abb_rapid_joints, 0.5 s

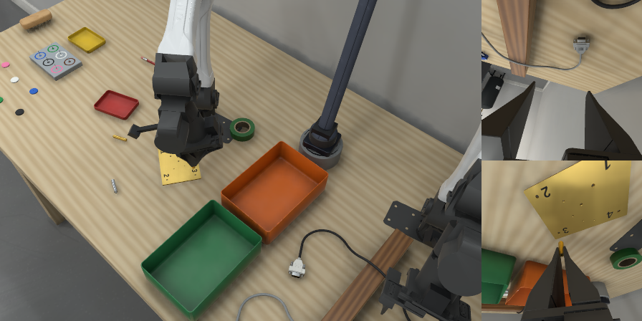R joints 26 -20 135 67 73 -98, 213 -217 51, -16 25 -96, -83 -55 0, 7. L joints -3 -26 128 42 88 0, 324 305 126, 58 -2 -81, -2 100 -3, 75. Camera 660 209 856, -50 -33 -80, -54 84 -1
T_ROB_R: MoveAbsJ [26.0,-19.7,135.5,66.5,73.0,-97.8], vmax, fine, tool0;
T_ROB_R: g_MoveTo 6.7;
T_ROB_L: MoveAbsJ [-2.6,-25.7,127.8,42.3,87.6,-0.2], vmax, fine, tool0;
T_ROB_L: g_MoveTo 75.0;

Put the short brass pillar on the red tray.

T_ROB_R: MoveAbsJ [15.9,-20.5,134.7,69.0,73.0,-100.6], vmax, fine, tool0;
T_ROB_R: g_MoveTo 1.9;
